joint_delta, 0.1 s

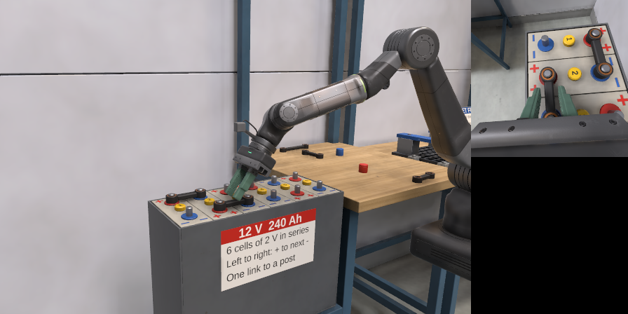R joints -71 44 63 18 37 -29, 315 671 919, 1 61 -80, 100 -3 0, 29. Torso joints 353. Base. Camera -478 1168 1236, 82 -52 -23, -53 -85 0

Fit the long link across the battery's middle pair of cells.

R512466522455501573500 B500500500
